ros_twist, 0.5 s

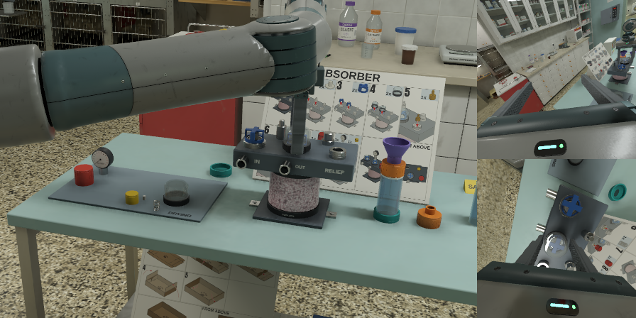R 690 -490 170, 0 0 -100, 93 36 0, 68. L 601 182 443, 83 -51 -20, -55 -82 -17, 128. Base. Camera -390 -825 575, 85 37 -37, 41 -91 3

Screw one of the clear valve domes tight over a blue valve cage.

right_twist: {linear: {x: -0.001, y: 0.000, z: -0.001}, angular: {x: 0.00, y: 0.00, z: 0.07}}
right_gripper: {position: 0.051}
left_twist: {linear: {x: 0.000, y: 0.000, z: 0.000}, angular: {x: 0.00, y: 0.00, z: 0.00}}
left_gripper: {position: 0.128}
cmd_vel: {linear: {x: 0.000, y: 0.000}, angular: {z: 0.000}}
